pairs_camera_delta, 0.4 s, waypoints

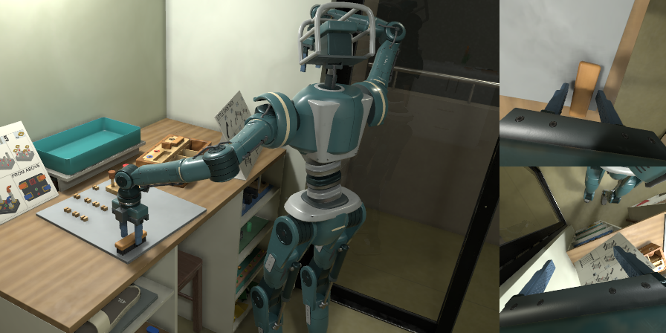R 249 -405 1814, -8 90 43, -61 30 -74, 110. L -369 218 1390, -7 90 42, 83 29 -47, 52. Base. Camera 869, 7 -90 -43

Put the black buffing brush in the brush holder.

R: position x=+0 y=+0 z=+0 | L: position x=+0 y=+0 z=+0 grip=-51 | base forward=+0 left=+0 turn_left=+0.0
